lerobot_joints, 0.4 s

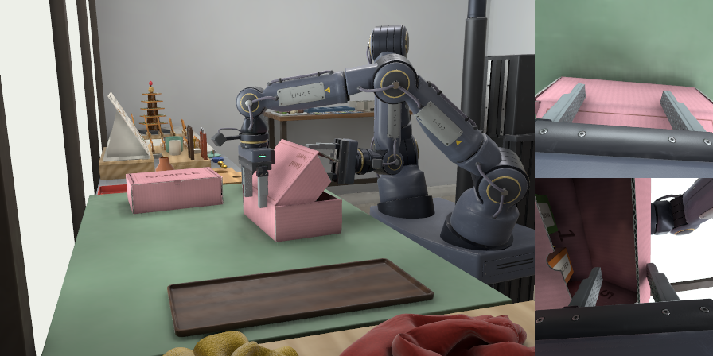R joints -64 40 -18 147 -131 91 82, 408 -68 147, 99 -3 10, -10 0 99, 58. L joints -32 56 -7 52 -12 81 29, 570 -27 78, 0 0 -100, -2 -100 0, 100. Torso joints 351. Base. Camera 952 1089 377, -34 -92 -21, -94 35 -2
{"right_j1.pos": -63.8, "right_j2.pos": 39.9, "right_j3.pos": -18.2, "right_j4.pos": 146.8, "right_j5.pos": -130.6, "right_j6.pos": 90.7, "right_j7.pos": 81.6, "right_grip.pos": 53, "left_j1.pos": -31.6, "left_j2.pos": 56.3, "left_j3.pos": -6.9, "left_j4.pos": 51.8, "left_j5.pos": -12.3, "left_j6.pos": 81.3, "left_j7.pos": 28.8, "left_grip.pos": 91, "t1.pos": 350.6, "forward.pos": 0.0, "left.pos": 0.0, "turn_left.pos": 0.0}

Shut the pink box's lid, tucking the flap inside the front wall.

{"right_j1.pos": -64.3, "right_j2.pos": 22.4, "right_j3.pos": -16.3, "right_j4.pos": 144.6, "right_j5.pos": -121.0, "right_j6.pos": 65.0, "right_j7.pos": 60.8, "right_grip.pos": 54, "left_j1.pos": -31.5, "left_j2.pos": 56.4, "left_j3.pos": -6.8, "left_j4.pos": 51.7, "left_j5.pos": -12.1, "left_j6.pos": 81.8, "left_j7.pos": 28.5, "left_grip.pos": 91, "t1.pos": 350.7, "forward.pos": 0.0, "left.pos": 0.0, "turn_left.pos": 0.0}
